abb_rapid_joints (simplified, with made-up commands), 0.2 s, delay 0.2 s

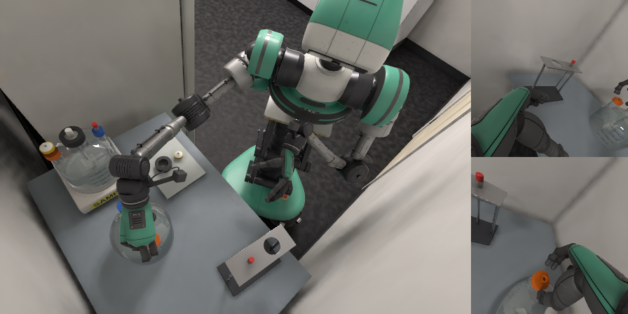R joints 76 33 -22 60 54 -85 -23, 684 -331 190, 0 0 -100, 90 44 0, 47, tips 15 16 124, 24 78 125, 7 78 125, -10 40 66, -22 39 60. L joints 31 11 -65 134 -28 -94 124, 410 -92 151, 53 -70 -48, -76 -64 9, 96, tips 15 12 123, 21 -106 124, 4 -106 125, -13 -107 122, -28 -104 102. Torso joints 208. Base. Camera 810 -165 893, -53 -3 -85, -27 95 13
T_ROB_R: MoveAbsJ [75.6,32.7,-21.6,59.6,54.0,-85.3,-23.3], v10, fine, tool0;
T_ROB_R: g_MoveTo 47.0;
T_ROB_R: Set_thumb [15.2,16.2,124.3];
T_ROB_R: Set_index [24.1,78.1,125.3];
T_ROB_R: Set_middle [6.7,78.1,125.3];
T_ROB_R: Set_ring [-9.8,40.0,66.1];
T_ROB_R: Set_little [-21.6,38.9,60.1];
T_ROB_L: MoveAbsJ [30.7,10.8,-64.7,133.6,-28.3,-93.5,123.8], v10, fine, tool0;
T_ROB_L: g_MoveTo 96.0;
T_ROB_L: Set_thumb [15.0,12.0,123.1];
T_ROB_L: Set_index [21.1,-105.7,124.2];
T_ROB_L: Set_middle [4.0,-106.2,125.3];
T_ROB_L: Set_ring [-12.5,-106.9,121.5];
T_ROB_L: Set_little [-28.2,-104.4,102.2];
Set_torso [207.6];
Set_base [0.0,0.0,0.0];

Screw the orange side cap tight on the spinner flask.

T_ROB_R: MoveAbsJ [74.2,32.8,-21.5,60.1,54.0,-84.3,-23.5], v50, fine, tool0;
T_ROB_R: g_MoveTo 34.9;
T_ROB_R: Set_thumb [15.2,25.2,124.3];
T_ROB_R: Set_index [24.1,69.6,125.3];
T_ROB_R: Set_middle [6.7,69.6,125.3];
T_ROB_R: Set_ring [-9.8,40.5,66.2];
T_ROB_R: Set_little [-21.5,39.0,60.1];
Set_base [-0.1,-0.1,0.0];
